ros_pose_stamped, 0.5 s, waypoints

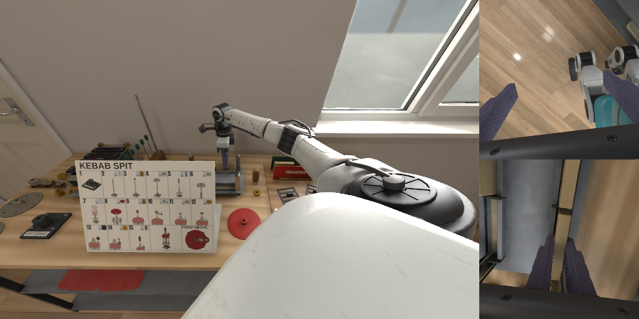R 540 -496 72, 1 -1 -100, 60 -80 1, 15. L 248 279 365, 0 0 -100, 0 -100 0, 128. Base. Head -52 38. Camera 123 -68 561, 49 -62 -61, -79 -61 0
right_pose: {position: {x: 0.5403, y: -0.4962, z: 0.0721}, orientation: {x: 0.948, y: 0.318, z: 0.001, w: 0.005}}
right_gripper: {position: 0.0154}
left_pose: {position: {x: 0.2478, y: 0.2790, z: 0.3648}, orientation: {x: 1.000, y: 0.000, z: 0.000, w: 0.000}}
left_gripper: {position: 0.1280}
base: {forward: 0.0000, left: 0.0000, turn_left: 0.000}
head: {pan: -0.909, tilt: 0.658}

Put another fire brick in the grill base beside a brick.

right_pose: {position: {x: 0.5403, y: -0.4962, z: 0.0721}, orientation: {x: 0.948, y: 0.318, z: 0.002, w: 0.005}}
right_gripper: {position: 0.0288}
left_pose: {position: {x: 0.2478, y: 0.2789, z: 0.3648}, orientation: {x: 1.000, y: 0.000, z: 0.000, w: 0.000}}
